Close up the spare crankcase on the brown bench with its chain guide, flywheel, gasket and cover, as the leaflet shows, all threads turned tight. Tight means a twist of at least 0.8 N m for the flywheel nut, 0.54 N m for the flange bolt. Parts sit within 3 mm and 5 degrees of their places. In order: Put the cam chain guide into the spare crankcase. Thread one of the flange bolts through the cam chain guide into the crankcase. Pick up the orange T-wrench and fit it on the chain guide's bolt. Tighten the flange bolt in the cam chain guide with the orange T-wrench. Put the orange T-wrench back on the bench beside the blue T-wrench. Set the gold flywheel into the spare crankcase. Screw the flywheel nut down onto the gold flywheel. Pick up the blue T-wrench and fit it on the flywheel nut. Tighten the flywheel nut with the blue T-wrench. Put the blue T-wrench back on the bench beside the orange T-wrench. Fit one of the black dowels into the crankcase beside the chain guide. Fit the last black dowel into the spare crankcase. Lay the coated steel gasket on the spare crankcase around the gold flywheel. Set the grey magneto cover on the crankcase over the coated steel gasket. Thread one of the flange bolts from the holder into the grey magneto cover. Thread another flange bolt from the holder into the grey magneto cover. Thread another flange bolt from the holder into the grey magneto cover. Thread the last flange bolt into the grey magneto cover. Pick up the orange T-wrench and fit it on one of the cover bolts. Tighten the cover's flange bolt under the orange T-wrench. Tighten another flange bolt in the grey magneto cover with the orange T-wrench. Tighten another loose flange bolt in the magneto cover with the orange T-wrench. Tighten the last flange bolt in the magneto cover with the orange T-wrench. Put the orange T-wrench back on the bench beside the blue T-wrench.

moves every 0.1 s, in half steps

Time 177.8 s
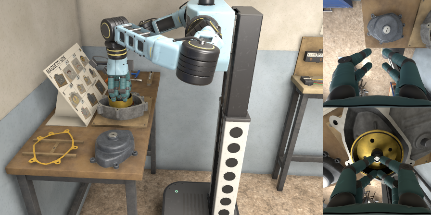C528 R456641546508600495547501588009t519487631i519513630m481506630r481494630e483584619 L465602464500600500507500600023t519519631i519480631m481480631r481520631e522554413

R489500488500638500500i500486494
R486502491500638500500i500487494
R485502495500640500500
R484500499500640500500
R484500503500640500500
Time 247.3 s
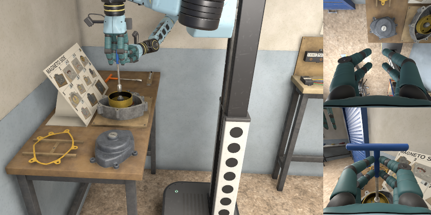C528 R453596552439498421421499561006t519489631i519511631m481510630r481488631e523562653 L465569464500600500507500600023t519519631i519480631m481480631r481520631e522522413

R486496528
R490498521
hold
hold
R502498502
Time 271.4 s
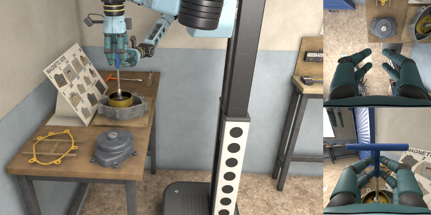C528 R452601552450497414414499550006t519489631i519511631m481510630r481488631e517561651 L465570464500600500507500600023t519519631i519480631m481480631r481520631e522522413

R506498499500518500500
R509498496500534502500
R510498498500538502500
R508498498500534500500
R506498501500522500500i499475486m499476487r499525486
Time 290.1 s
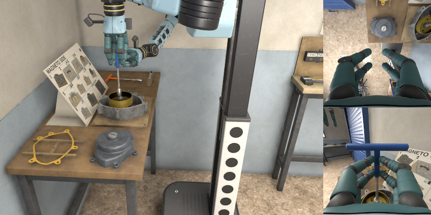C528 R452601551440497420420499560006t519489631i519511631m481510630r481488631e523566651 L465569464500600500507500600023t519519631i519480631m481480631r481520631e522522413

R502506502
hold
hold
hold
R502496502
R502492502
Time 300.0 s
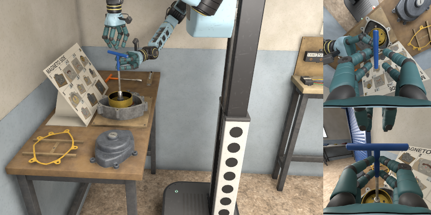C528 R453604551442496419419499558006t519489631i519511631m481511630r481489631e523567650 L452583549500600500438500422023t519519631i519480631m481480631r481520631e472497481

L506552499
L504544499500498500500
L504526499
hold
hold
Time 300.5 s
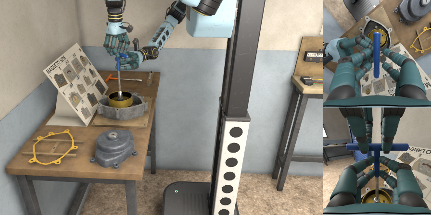C528 R453604551442496419419499558006t519489631i519511631m481510630r481488631e523567650 L453591549500600500439500421023t519519631i519480631m481480631r481520631e471501483

Lt500496501i500506500m500504501r500496501
Lm500504501
Lt500496500i500506500m500505500r500496500
Lt500494500i500506500m500506500r500495500
Lt500494500i500501500m500506500r500495500
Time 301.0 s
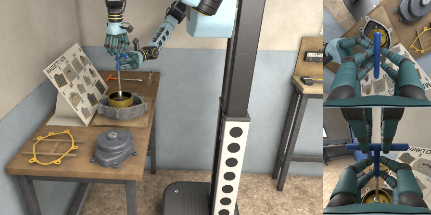C528 R453604551442496419419499558006t519489631i519511631m481511630r481489631e523567650 L453591549500600500439500421012t519514631i519486632m481485632r481516631e471501483

Lt500497500m500501499r500495500
Lt500501499i500500499r500497500
Lt500493497i500513495m500512495r500492496
L502500498t500487494i500522490m500522491r500484492
Lt500483493i500527487m500527487r500477488
Lt500483492
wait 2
Rt500508497i500486494m500488495r500513495 Lt500478488i500533479m500533479r500469480
Rt501500500i500501500m500500499r500499500 Lt500476487i500536477m500535477r500467478
Rt500498500i500502500m500502500r500498500 Lr500466478
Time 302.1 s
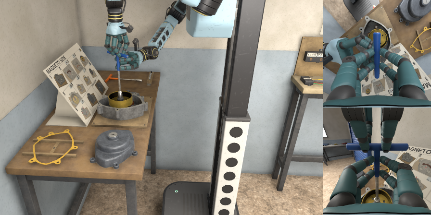C528 R453604551442497419419499558008t519488631i519512632m481512631r481487631e523567650 L453591549500600500439500421007t519511630i519488631m481488631r481511630e471501483

Rt500496500i500504500m500504500r500496500 Li500536476m500535477
Rt499493499i500507499m500507500r500493499
Rt499493500m500507501r500493500
Rt500496500m500505500r500496500
Ri500502500m500502500
hold
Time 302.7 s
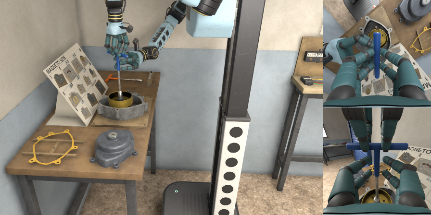C528 R453604551442497419419499558023t519480631i519520631m481519631r481480631e523567650 L453591549500600500439500421007t519511630i519488631m481488631r481511630e471501483

hold
R499500494 L502500498500502500500
R493500485 L501500496500504500500
R484502475 L501500496500508500500
R474504465 L499500496500510500500
R474504467t500505500i500495500m500496500r500504500 L499500496500510500500
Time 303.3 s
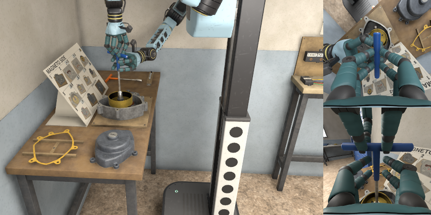C528 R451604548442496419419499558023t519480631i519520631m481519631r481480631e521569647 L452591549500600500436500423007t519511630i519488631m481488631r481511631e471501483

R485502477 L499500496500510500500
Rt500505500m500496500r500504500 L501500496500508500500
Rt500505500i500495500m500496500r500504500 L503500495500510502500
Rt500505500i500495500m500496500r500504500 L503500495500510502500
R504498501t500505500m500496500r500504500 L502500498500510502500
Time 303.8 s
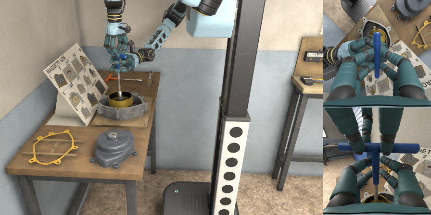C528 R449605545442497419419499558007t519489631i519512631m481513631r481486631e519570645 L452591548500600500430500428007t519511630i519488631m481488631r481511631e471501482

Rt500505500i500495500m500496500r500504500 L502500498500510500500
Rt500505500i500495500m500496500r500504500 L502500498500508500500
R504500499t500505500m500496500r500504500 L502500498500508500500
Ri500495500m500496500r500504500 L502500498500510500500
R504500501m500496500r500504500 L502500498500510500500
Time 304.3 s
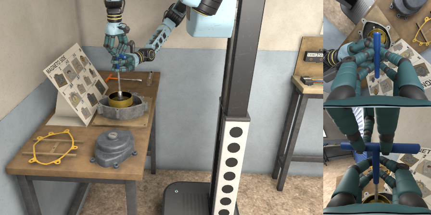C528 R449605546442497419419499558000t519494632i519508632m481508631r481492631e519570645 L452591548500600500426501433007t519511630i519488631m481488631r481511631e470502482

Rm500496500r500504500 L502500498500510500500
Rt500504498i500495498m500497499r500503499 L502500498500508502500
Rt500505498i500493497m500496498r500505498 Lr500466477
Rm500496498
Rm500496498r500504498
Rt500506498
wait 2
Rt500505498i500494497
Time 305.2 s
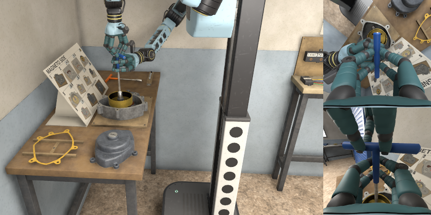C528 R449605546442497419419499558000t519495632i519507632m481506631r481493631e520570646 L452591548500600501423500436007t519511630i519488631m481488631r481511630e470502482

Rt500504498
R501500496i500494497
hold
Ri500495497
Rt500503498 L502500498500500500500
Rt500502498
hold
Ri500495498 L502500498500506500500
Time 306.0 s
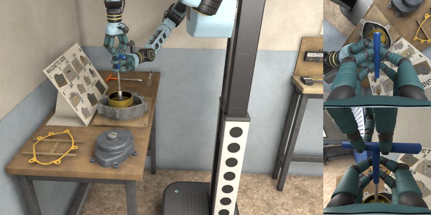C528 R449605546442497419419499558000t519495631i519507631m481506631r481493631e519570645 L452591548500600501423501437007t519511630i519488631m481488631r481511630e470502482

L502500498500532500500
L502500498500564502500
Ri500496498r500503498 L502500498500588502500
L502500498500592502500
Rt500502499m500497498 L502500498500568500500
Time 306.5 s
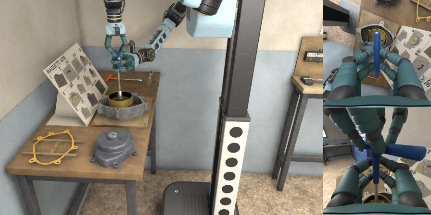C528 R449605546442497419419499558000t519495631i519507631m481506631r481493630e519570645 L452591548500600501402500481007t519511630i519488631m481488631r481511630e470504480

hold
hold
hold
hold
L504500499500534502500
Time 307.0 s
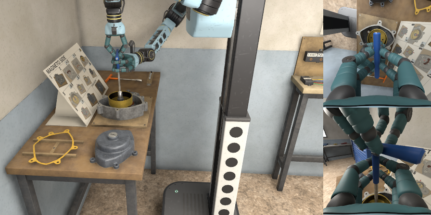C528 R449605546442497419419499558000t519494631i519507630m481506630r481493630e519570645 L452591548501600500400501491007t519511630i519488631m481488631r481511630e469505480

L502500500500566502500
L502500498500592500500
L502500498500592500500t499477488m500534478r500465476
L502500498500568500500
Lt499480489m500531480r500463475
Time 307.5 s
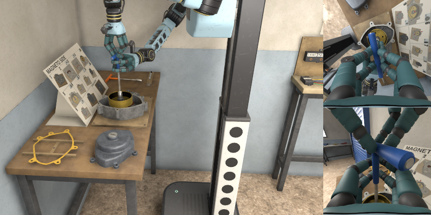C528 R449605545442497419419499558000t519494631i519507630m481506630r481493630e519570645 L452591548501600500410501543007t519507630i519484632m481492630r481515631e469508479

L504502499500518502500
L504502499
Rt500502499 Lt499482490i500540474m500528481r500461474
hold
L502502500500508500500
Ri500497499 L502502500500514500500e501498504
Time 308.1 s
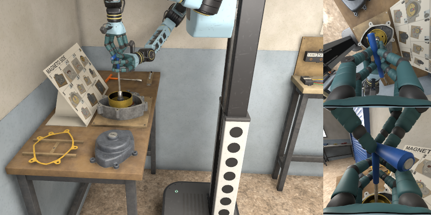C528 R449605545442497419419499558000t519494631i519507630m481506630r481493630e519570645 L452591548500600500411500546007t519507630i519484632m481493630r481516631e469508478

L502502500500520500500
L502502498500524500500
Ri500497498 L502502498500520500500t499483490m500527482r500460473
L503502497500516500500
L504502499
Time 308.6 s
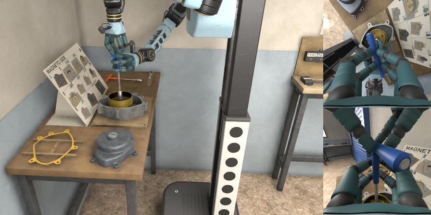C528 R449605546442497419419499558000t519494631i519507630m481506630r481493630e519570645 L452591548500600500416500554007t519506629i519483632m481493630r481516631e469508479

Lt499485492i500542473
hold
hold
Rt500500499i500498499m500498499r500502499 L503504497500486500500t499487494m500526483
Rt500493500i500505500m500505500r500496500 L503504497500466500500
Rt500486501i500513501m500511501r500489501 L503504497502452500500
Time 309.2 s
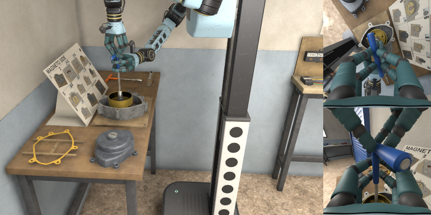C528 R449605546442497419419499558000t519493630i519508630m481507630r481493630e519570645 L452591548500600500412500547006t519506629i519484632m481493630r481515631e469507479

R504498499t500485501i500514501m500513501r500487501 L504504499502448500500t500485493i500543470r500459470
R505492505502498500500 L502504500502462500500t500484492i500541470m500529481r500461471
R508486510502494498500t500496500i500505500 Lt500481489i500535478m500531479r500471483
R509482514503492497500i500501500m500502500r500498500 L502510498t500486492i500523487m500523486r500481490
R507480515503492497500t500501500 L500504498500498498500t500489494i500515492m500517490r500490496
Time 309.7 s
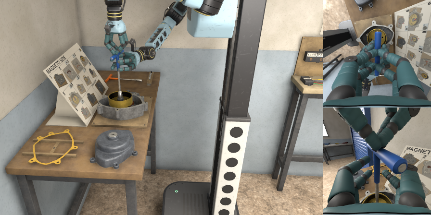C528 R451603547444498417417499556027t519478631i519521631m481520631r481480631e519568648 L452589548500600500403499525000t518507629i519496627m481494629r481502625e469506479

R507480515504492499500i500499500 L500498498t500493497i500509496m500512494r500495499
R509480512504492499500 L502490498500492500500t500497499i500503499m500506497r500500501
R510486508502494500500t500501500 L503490497500464500500t500499500i500501500m500504498r500502502
Ri500499500 L505492497500430500500t500499502i500498503m500501501r500504504
L505496497500406500500i500499503m500502502
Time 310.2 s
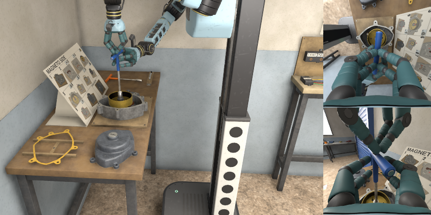C528 R452600550447500415415499553024t519480631i519520631m481520631r481480631e519563651 L452588548500600500400500508000t518508630i519494629m481493630r481507629e470504479

L503498497500396500500t500497501i500500502r500500502
R502498498 L503498497500394500500t500501500i500503501m500503501r500497501e507478513
L502500498500392500500r500496500
L502502498500392500500t500491496i500509496m500511495r500491496
L502502498500398500500t500489496i500510495m500512494r500490495
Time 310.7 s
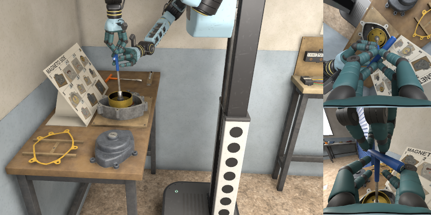C528 R452600550448500415415499552024t519480631i519520631m481520631r481480631e519562651 L452587548500600500418500442000t518509632i519495631m481494632r481507632e471500481

L503502497500428500500t500489496i500510494m500512494r500489494
Lt500490496i500512494m500513494r500488494
Lt500490495i500514493m500514493r500487493
Ri500499500 Lt500489495i500515492m500515492r500486493
L502502498500500500500t500488494i500516491m500516491r500485492
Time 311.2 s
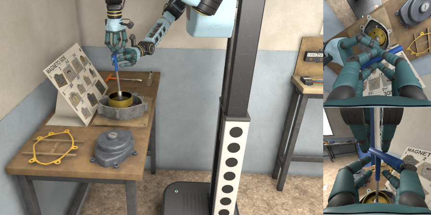C528 R452600550448500415415499552024t519480631i519520631m481520631r481480631e519562651 L452588548500600500447500415000t518505631i519495631m481496631r481507631e472498482

Lt500492496i500511494m500511494r500490495
Lt500497499i500503498m500504498r500497498
L502498498t500498499m500503498r500498498
hold
Li500504498
L503500497
hold
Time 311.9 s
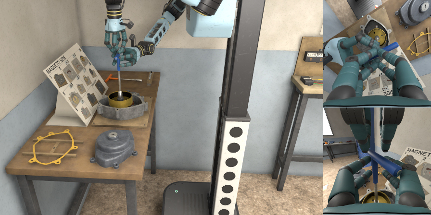C528 R452600550448500415415499552023t519480631i519520631m481520631r481480631e519562651 L452587548500600500447500415000t518506631i519493631m481495630r481508630e472498482

hold
hold
Lt500498499
hold
hold
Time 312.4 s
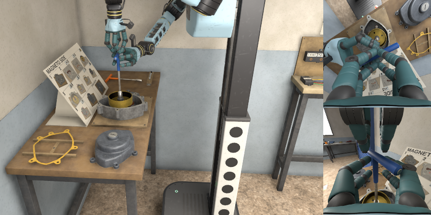C528 R452600550448500415415499552023t519480631i519520631m481520631r481480631e519562651 L452588548500600500447500415000t518506631i519493631m481495630r481508630e472498482

hold
Lm500503499r500497499
hold
hold
Li500503499
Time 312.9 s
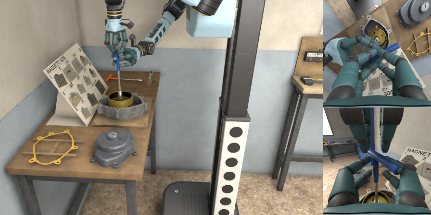C528 R452600550448500415415499552023t519480631i519520631m481520631r481480631e519562651 L452588548500600500447500415000t518506631i519493631m481495631r481508630e472498482

Li500503498m500503498
R502502498 L502498498t500499499
R502510498 L502494500t500504500i500497500m500497500r500502500
R503518497500500498500 L502490500t500512500i500489501m500488501r500509501
R503524497 L500488500t500515500i500485501m500485501r500513501
R501524496 L500488500500508500500t500511500
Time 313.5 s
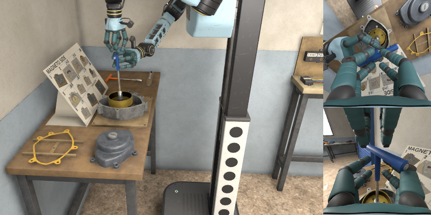C528 R452603550448500415415500552023t519480631i519520631m481520631r481480631e519563650 L452586548500600500447500415015t518516631i519485631m481486631r481515631e472498482

R496516489 L502492500500532500500i500494500r500506500
R489510480500500500500 L502494498500558500500t500501500r500502500
R485504470 L502498498500576500500
R483504471t500505500i500495500m500495500r500505500 L501498496500584500500t500499500
R489502478 L502500498500586500500
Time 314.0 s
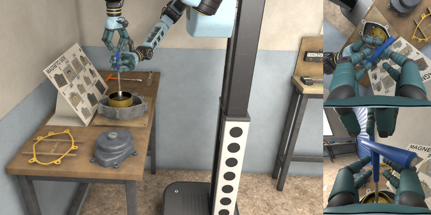C528 R450605546448500415415500552021t519481631i519519631m481519631r481481631e516566647 L452585548500600500418500442026t518521631i519479631m481480631r481521631e471500481

Rt500505500i500495500m500495500r500505500 L502500498500586500500i500501500r500499500
Rt500505500i500495500m500495500r500505500 L504500499500584500500t500499500m500501500
R504498499t500505500i500495500m500495500r500505500 L504498499500576500500
R504498501t500505500i500495500m500495500r500505500 L503498497500552500500
Rt500505500i500495500m500495500r500505500
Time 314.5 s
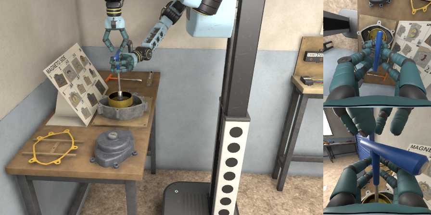C528 R449605545448500415415500552007t519488631i519512631m481512631r481488631e515567646 L452585548500600500400500492024t518520631i519480631m481480631r481520631e470503479

Rt500505500i500495500m500495500r500505500
R504498499t500505500i500495500m500495500r500505500
Rt500501499i500498499m500498499r500502499
R504500501t500506497i500491496m500491496r500509496
Rt500505498i500494497m500494497r500506497
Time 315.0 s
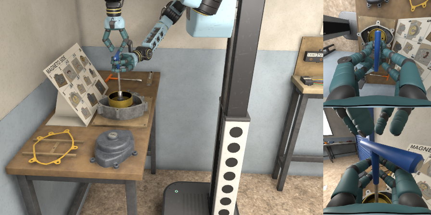C528 R449605545448500415415500552000t519494631i519507631m481507631r481493631e516567646 L452585548500600500400500499024t518520631i519480631m481480631r481520631e470503479

Rt500504499m500495498r500505498
R502498500i500495498
hold
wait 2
L503510497500504502500
Ri500495498 L503520497500508502500
